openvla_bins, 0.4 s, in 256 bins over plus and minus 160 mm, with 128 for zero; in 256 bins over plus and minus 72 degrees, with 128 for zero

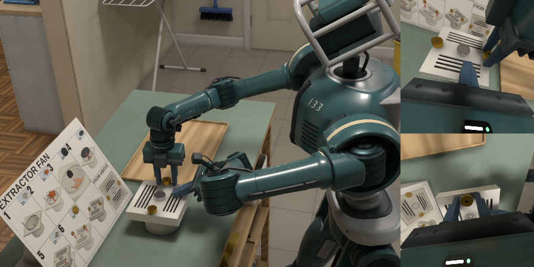R -97 136 1648, 5 84 54, 98 6 -19, 36. L -63 166 1599, -79 39 48, 22 -54 81, 0. Base. Camera 1091, -5 -85 -53

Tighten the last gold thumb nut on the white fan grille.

128 128 128 123 55 80 85 128 128 128 128 128 128 0 128 128 128
